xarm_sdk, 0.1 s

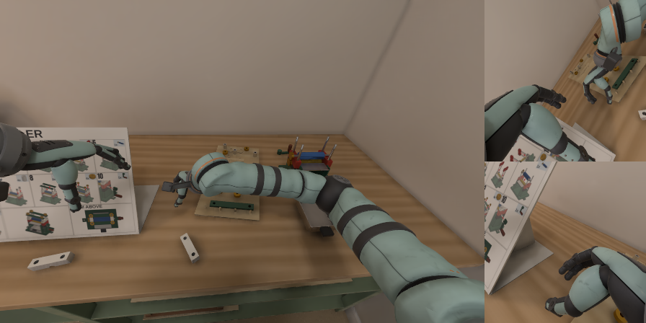R 507 73 97, -5 49 -87, 100 9 0, 39, tips 12 13 104, 20 65 106, 5 65 106. L 438 172 242, 7 -4 -100, -86 50 -8, 81, tips 13 11 103, 21 -89 104, 5 -90 105. Base. Camera 174 -19 476, 75 -22 -63, -24 -97 5
right.set_servo_cartesian([507.3, 73.0, 96.7, -179.9, -29.8, 95.4])
right.set_gripper_position(413)
right.move_thumb(12.4, 13.4, 104.5)
right.move_index(19.8, 65.1, 105.7)
right.move_middle(5.1, 65.4, 105.5)
left.set_servo_cartesian([438.5, 172.2, 242.4, -175.1, -0.2, -120.0])
left.set_gripper_position(850)
left.move_thumb(12.8, 10.9, 103.1)
left.move_index(20.6, -89.3, 104.1)
left.move_middle(5.1, -90.0, 105.3)
base.move(0.0, 0.0, 0.0)

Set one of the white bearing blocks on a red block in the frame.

right.set_servo_cartesian([507.8, 73.0, 96.6, -180.0, -29.8, 95.4])
right.set_gripper_position(416)
right.move_thumb(12.5, 12.5, 104.5)
right.move_index(19.7, 64.8, 105.6)
left.set_servo_cartesian([438.9, 172.1, 242.3, -175.1, -0.1, -119.9])
left.move_thumb(12.9, 10.6, 103.3)
left.move_index(20.5, -89.4, 104.1)
left.move_middle(5.5, -89.8, 105.3)
base.move(-21.0, -52.1, 5.3)
